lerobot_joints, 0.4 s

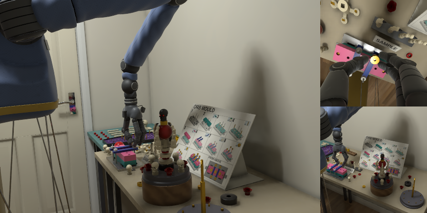R joints 103 2 -131 120 -49 -6 -92, 513 60 105, 0 -2 -100, 37 -93 2, 26, tips 0 -25 177, 15 23 178, -15 23 178. Torso joints 838. Base. Camera 53 -1442 505, 37 92 -15, 92 -38 -5
{"j1.pos": 103.5, "j2.pos": 2.1, "j3.pos": -131.0, "j4.pos": 120.1, "j5.pos": -49.3, "j6.pos": -6.4, "j7.pos": -91.5, "grip.pos": 17, "thumb_x.pos": 0.0, "thumb_y.pos": -24.9, "thumb_z.pos": 176.6, "index_x.pos": 15.2, "index_y.pos": 23.5, "index_z.pos": 178.3, "middle_x.pos": -15.2, "middle_y.pos": 23.2, "middle_z.pos": 177.9, "t1.pos": 838.0, "forward.pos": 0.0, "left.pos": 0.0, "turn_left.pos": 0.0}

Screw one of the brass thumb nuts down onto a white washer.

{"j1.pos": 106.9, "j2.pos": -0.7, "j3.pos": -135.4, "j4.pos": 121.3, "j5.pos": -43.1, "j6.pos": -7.0, "j7.pos": -135.7, "grip.pos": 17, "thumb_x.pos": 0.0, "thumb_y.pos": -25.0, "thumb_z.pos": 176.6, "index_x.pos": 15.2, "index_y.pos": 23.1, "index_z.pos": 178.3, "middle_x.pos": -15.2, "middle_y.pos": 22.5, "middle_z.pos": 177.8, "t1.pos": 837.2, "forward.pos": 0.0, "left.pos": 0.0, "turn_left.pos": 0.0}
